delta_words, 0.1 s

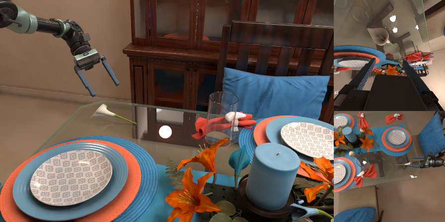R -203 388 827, 55 65 -53, 78 -19 59, 80. Camera 1262, 1 50 87, 100 -2 0

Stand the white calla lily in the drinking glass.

R left 24 up 7 away 9 tipnear 7 ccw 10 tipleft 2
